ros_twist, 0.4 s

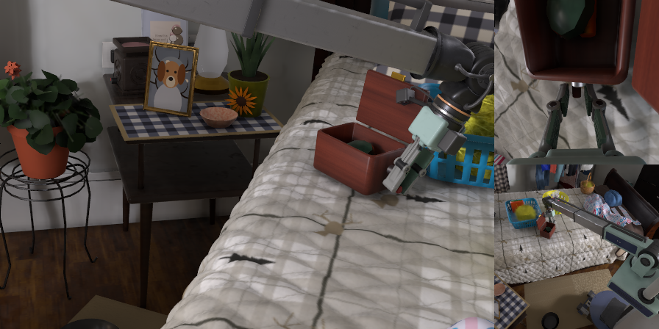R 904 -83 717, -42 9 -90, 86 36 -36, 24. Base. Camera 337 -1024 1208, 27 87 -41, 96 -27 8

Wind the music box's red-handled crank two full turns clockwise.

twist: {linear: {x: -0.017, y: -0.005, z: -0.002}, angular: {x: 0.70, y: -1.67, z: 0.00}}
gripper: {position: 0.024}
cmd_vel: {linear: {x: 0.000, y: 0.000}, angular: {z: 0.000}}
